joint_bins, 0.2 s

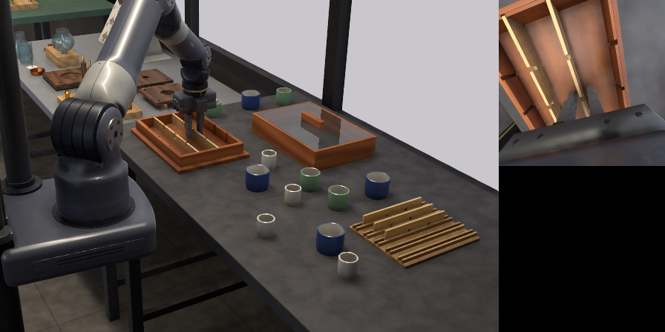R joints -47 61 64 3 53 129, 441 425 35, -1 5 -100, 99 11 0, 22. Torso joints 566. Base. Camera -187 -1210 790, 40 81 -44, 90 -43 3

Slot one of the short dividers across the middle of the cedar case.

128 124 128 128 131 128 52 128 128 128 128
